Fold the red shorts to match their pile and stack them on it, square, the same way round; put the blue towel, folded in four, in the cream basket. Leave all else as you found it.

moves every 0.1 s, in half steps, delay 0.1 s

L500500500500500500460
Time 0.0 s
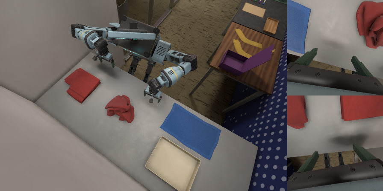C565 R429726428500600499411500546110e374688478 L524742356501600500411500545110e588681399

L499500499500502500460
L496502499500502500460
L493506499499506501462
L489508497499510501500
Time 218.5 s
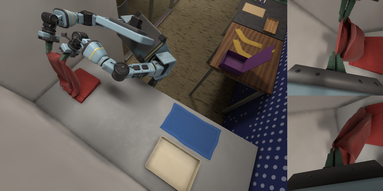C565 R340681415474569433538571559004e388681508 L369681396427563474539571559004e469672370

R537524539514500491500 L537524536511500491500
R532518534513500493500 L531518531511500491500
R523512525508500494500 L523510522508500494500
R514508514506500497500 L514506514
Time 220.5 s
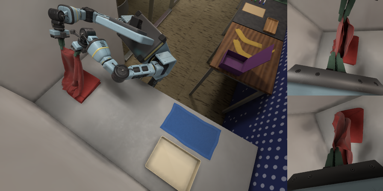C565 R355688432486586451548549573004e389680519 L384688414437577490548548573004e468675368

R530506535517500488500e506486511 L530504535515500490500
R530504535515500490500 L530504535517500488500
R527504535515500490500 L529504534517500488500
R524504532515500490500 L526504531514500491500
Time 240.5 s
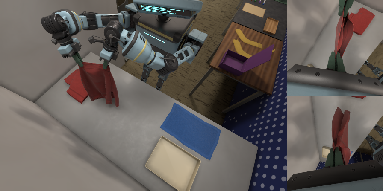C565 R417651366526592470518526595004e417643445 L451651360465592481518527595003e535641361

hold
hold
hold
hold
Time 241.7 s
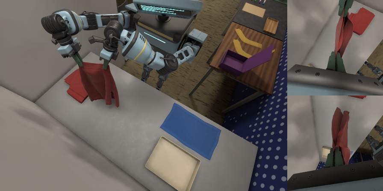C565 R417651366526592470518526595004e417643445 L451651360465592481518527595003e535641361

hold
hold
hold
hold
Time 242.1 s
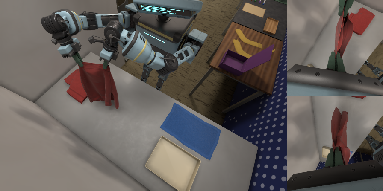C565 R417651366526592470518526595004e417643445 L451651360465592481518527595003e535641361

hold
hold
R500500497 L500500497
R500500492499502501500 L498500490499502501500
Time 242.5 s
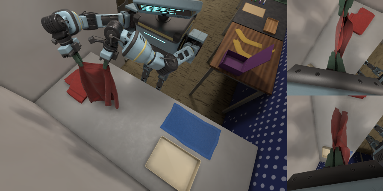C565 R417651366526592470518526595004e417643445 L451651360465592481518527595003e535641361

R500502483496504501500 L498502479496504501500
R501504476494504503500 L500504469494504503500
R501506467492506503500 L498506459492504503500
R501508459489508506500 L497506449490506504500
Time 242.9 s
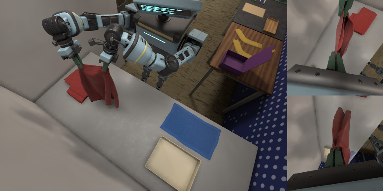C565 R417651362524591467520529593004e418643444 L451651355463590479521530593003e536641360

R499508452486510506500 L495506442489510506500
R499508446486510506500 L495508434486510506500
R499508443486510506500 L494508432486510506500
R499510443486510506500 L494508432486510506500
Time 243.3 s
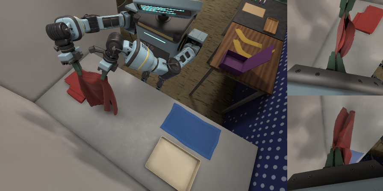C565 R417654352517589457526538589004e419644441 L450653342458587474526539588003e539643356

R499508446486512506500 L495510431486510506500
R499508446485512507500 L494510432485512507500
R499508443485510507500 L494508432485512507500
R499510443486510506500 L494508432486510506500
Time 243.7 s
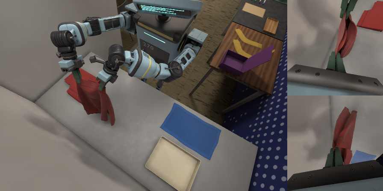C565 R417656340509584447531548582004e422645437 L448656327452582469531549582003e541646353

R501508445484512504500 L494508432486510506500
R498508445483512506500 L494508432487510507500
R499508446485510507500 L494508432486510509500
R499508446486510506500 L494508432485512507500
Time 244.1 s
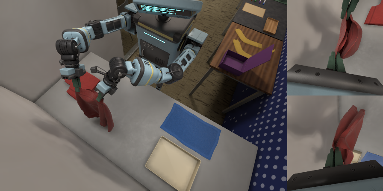C565 R417658328502578438535558574004e427647432 L447658313446577465535558574003e543648352

R499508446486512506500 L495508434486512506500
R499508446486512506500 L494508435486510506500
R498506451486510506500 L494508441486510506500
R498506456489508506500 L494506446487508504500
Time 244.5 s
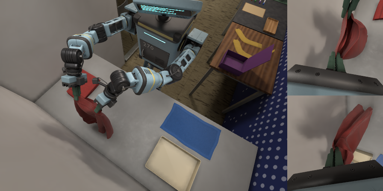C565 R417660316493572431538566565004e433648426 L446660298440571462538566565004e542650352

R498504465490508504500 L497504458490506504500
R500502475492506503500 L497502469493506504500
R500502483494504503500 L500502477494504503500
R500500489 L497500489
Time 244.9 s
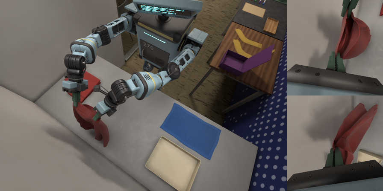C565 R416661309488567427539571558004e439648421 L446661290437567461539571559004e539649354

R500498494499502501500 L499500496
hold
hold
hold
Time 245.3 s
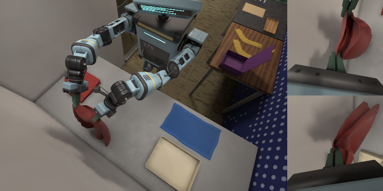C565 R416661308487566426539572557004e441648420 L445661289436566461539572558004e538648355

hold
hold
L500498500499502501500
hold
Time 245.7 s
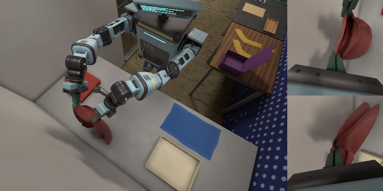C565 R416661308487566426539572558004e440648420 L445661289436566461539572558004e538648355

hold
R500502503 L500502500
R501506504 L501504501
R503510506 L504510504
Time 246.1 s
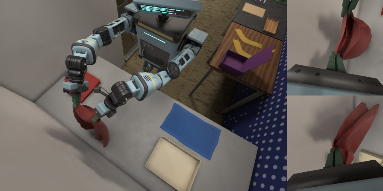C565 R417661308487566426539572558004e440649420 L445661289436566461539572557004e539649355

R506514508 L506512508
R510520513501500499500 L509518511501500499500
R510524515 L511522514e528518477
R513526521501498499500 L514526517e534522471
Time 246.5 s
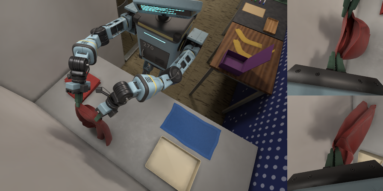C565 R418665310487567427540571558004e435651423 L447665291436567461539571558004e542653351

R517530525503498497500 L516530521501502499500e536528474
R517534528503500497500 L517532525503502497500
R519526529503500497500 L520526528503500497500
R522522532506500494500 L523520531506500497500
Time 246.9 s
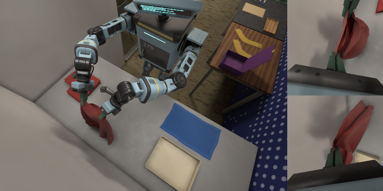C565 R421671315488568428540570559004e428656428 L450671296437568463541570559004e550659346

R523522534510500493500 L524522532510502493500
R526520536513500493500 L526520534511502491500
R526518539513500493500 L526520536511500491500
R526516539511500491500 L527516538511500491500
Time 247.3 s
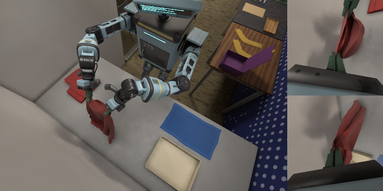C565 R427676323492573433543564564004e423658433 L455676303440573468544564563004e556662343

R526516539511500491500 L527514541511500491500
R526514539511500491500 L527514541511500491500
R526512539510500493500 L527512538510500493500
R526510539508500494500 L527510535508500494500
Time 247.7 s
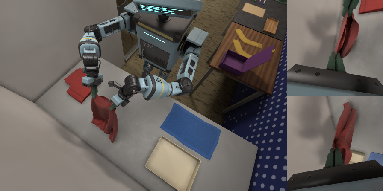C565 R432679331496579439547556568004e420659436 L461679311445579474547556568003e560665341

R526510539508500494500 L527510538508502494500
R527510538508500494500 L527510538508502494500
R526508539508500494500 L527510538508500494500e518500493
R526508539508500494500 L526510536508500494500
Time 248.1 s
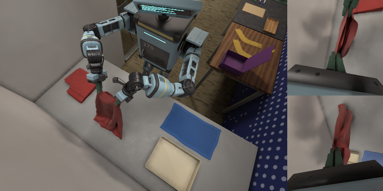C565 R438682339499582443549550571004e417660440 L467681319448582479549550571003e564667339

R525506538508500494500 L524506535508500494500
R523506534507500496500 L523506534507500493500
R519504527507500496500 L520504528504500496500
R514502522506500497500 L516502521506500497500
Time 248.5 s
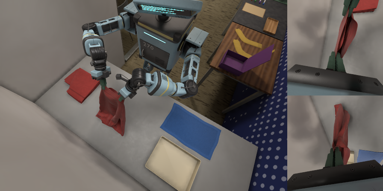C565 R443683347502585447551544574004e415660443 L472683327451585483551544574003e568667338

R512502517504500499500 L512502517
R509500511 L509500511
R506500508501500499500 L506500508501500499500
hold
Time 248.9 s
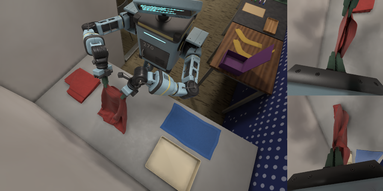C565 R445684350503586450552542575004e414660444 L474683330452586485551542575003e570668338

hold
hold
hold
hold
hold
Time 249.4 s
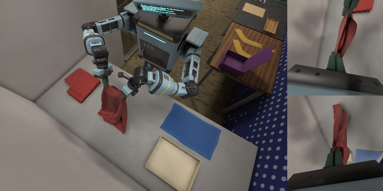C565 R445684350504586450552541575004e414660445 L474683330452586485551541575003e570668338

hold
R500502500503500500500 L500502500501500499500
R500512500e497512494 L500514497e496514496
R499526499501500499500e490530490 L500528497503500497500e491534489
R499542499503500497500e483548486 L500542497e488554480
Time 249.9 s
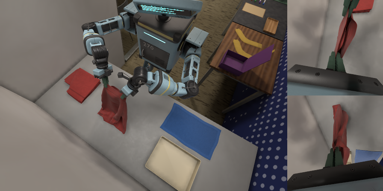C565 R445684350504587450552541575004e414661444 L474684330452587486552541575003e569669338

R496542499e480556483 L499542499e486562478
R499544501e480560483 L500544500500500500500e488566478
R501548501500500500500e481562485 L501548501e488568480
R501544501e483560486 L501546501e490564482
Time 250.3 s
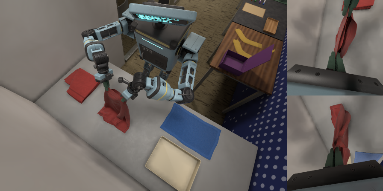C565 R445695350505587452552539576004e410673441 L474695330453588487552539576003e567682334

R500542500e486558486 L501542501e488560483
R499538501e487556487 L501538501e489558486
R500536503e490552487 L501536501e489554489
R501536501e493550490 L500536500e490552490
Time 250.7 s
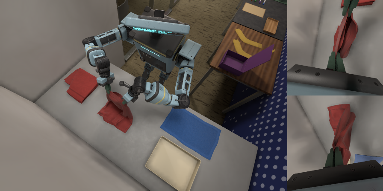C565 R445705350505588452552539576004e407686438 L474705330453587487552539576003e565696330

R500536500e493548490 L500536500e491548492
R500536500499500501500e494548492 L500538500e493548493
R499532501e494544492 L501534501e493544493
R499534501e496544493 L501534501e493546493
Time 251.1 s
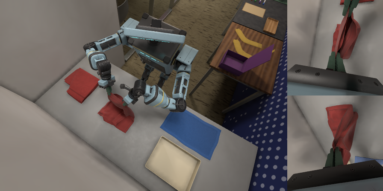C565 R445714350505587451552539576004e405697436 L474713330453587487552539576003e563707328

R501538501e496546493 L501538501e494548494
R500538500e496544493 L500538500e494546494
R500536500e496544493 L500536500497500500500e494544494
R499540501e497548494 L500540500e496548496
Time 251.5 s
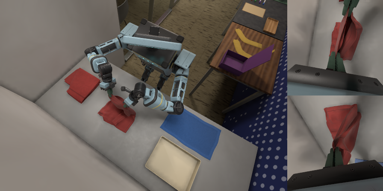C565 R445721350505587451552540576004e404707435 L474721330453587487552539576003e561717327

R500536500e496544496 L500536500e496544496
R501538501e496542496 L500538500e496544496
R501538501e496544496 L503538500e496546496
R500542500499500501500e496548496 L501542499e497548497
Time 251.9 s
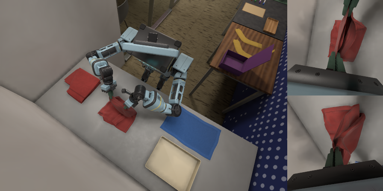C565 R445729350505587451552540576004e403716433 L474729330453587486552540575003e560726326

R500540500e496546496 L500540500e497544497
R499538501e497542494 L500536500e496542496
R499530501e497540494 L500530500e494540494
R500522500e497534492 L500524500500500500500e493534496
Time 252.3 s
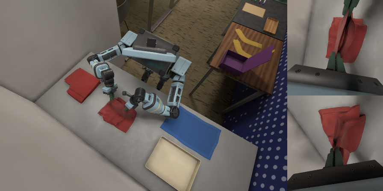C565 R445738350504587450552541575004e403726433 L474738330453587486552540575003e559736325

R500512500e500520494 L501512501e494522497
hold
R501500501
hold
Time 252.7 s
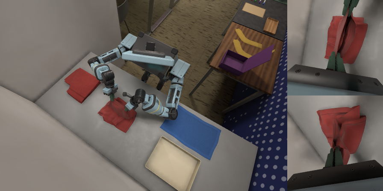C565 R445741350504587450552541575004e402731431 L474741330453587486552541575003e558741325

hold
hold
hold
hold
B498500500
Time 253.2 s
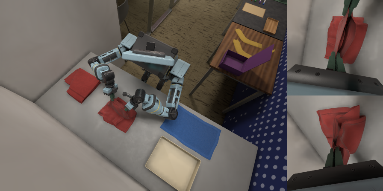C565 R445741350504587450552541575004e403731431 L474741331453587486552541575003e558741325

B490500500
B476500499
B462500498
B451500498
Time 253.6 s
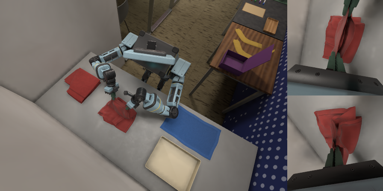C565 R448742355504587451552540575004e405731435 L477741335453587486552540575003e560741328

R501496504 B443501499
B439501498
B438500498
B441500498
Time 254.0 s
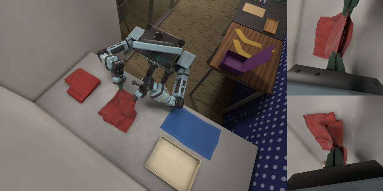C565 R462741377504587450552541575004e418731455 L491741357453587486552541575003e573741347

B447500499
B457501499
B469501499
L499502496500502500500 B483500499
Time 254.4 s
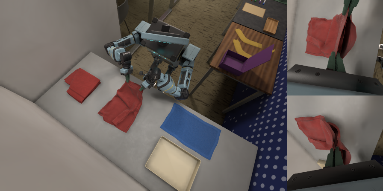C565 R474741395504587450552541575004e431731475 L503740375452587486552541575003e585741366

hold
L496504496
hold
hold
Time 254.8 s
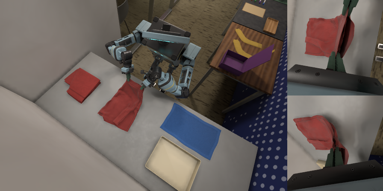C565 R475741397504587450553540575004e433731479 L503741376452587486553541574003e588741370

hold
hold
hold
hold
R503504503 L504502501
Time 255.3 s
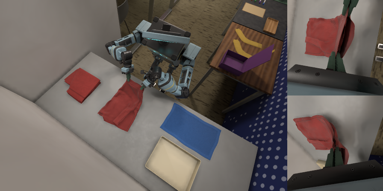C565 R475741397504587450553540575004e433731478 L503741377452587486553541574003e587741370

R506508503 L506508503e517494494
R511518506499500501500 L513518504497500500500e528492491
R518526507 L520528505497498500500e532504493
R524536510499500501500 L524536510497498500500
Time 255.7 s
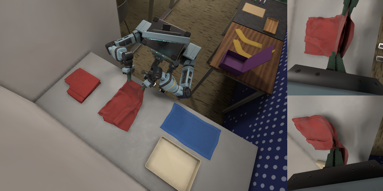C565 R477744398503586450552541574004e433732479 L505743378452586485553542574003e591740369

R528540511497500503500 L528542511496498499500
R528544514497498503500 L531544511496498499500
R528544514496498501500 L531544511494498500500
R530544512497500503500 L530546512
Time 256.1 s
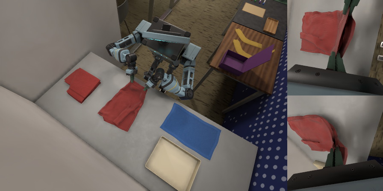C565 R482753400502585448551544574004e433737479 L511752380452586482552544573003e598745369

R530544512497500503500 L531546511496498499500
R530544512 L531544511496498499500
R528544514496500501500 L531544511494498500500
R528542514 L531544511494498500500
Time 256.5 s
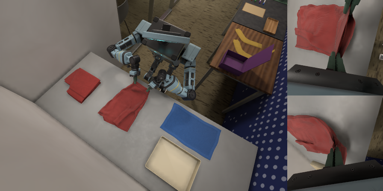C565 R489762403501584446550546573004e434742480 L518762383452585478550547573003e605751370

R528542511497500503500 L528544511496498499500
R524538510 L526538508497496500500
R520532508499500501500 L523532508497498500500
R513522507499500501500 L517522505
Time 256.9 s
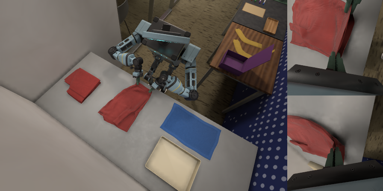C565 R494771405499583444549549572004e436748479 L524771385452584475549549572003e613756371

R509512506 L509514503
L504506501499498499500
R501502501
hold
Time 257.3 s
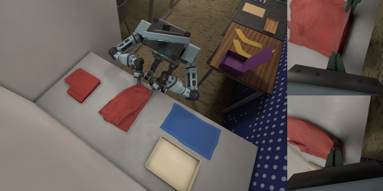C565 R496773406499583444549550572004e437750479 L525773386453584474549550572003e616758372

R500500500
R500500500500500500514 L501500499500500500514
hold
hold
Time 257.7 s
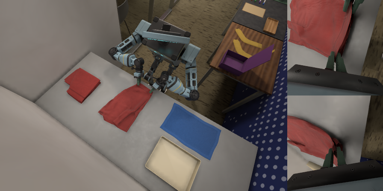C565 R496773406499583444549550572018e437750479 L525773386453584474549550572014e615758372

hold
R500500500500500500516 L499500501500500500515
hold
hold
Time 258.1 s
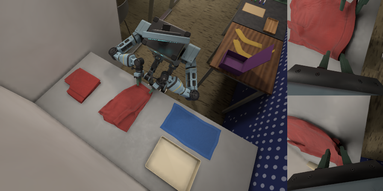C565 R496773406499583444549550572034e437750479 L525773386453584474549550572032e616758372

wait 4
R500498500 L503496500
R500496503 L506490503
R501494504 L509484506
R501492504 L511480506
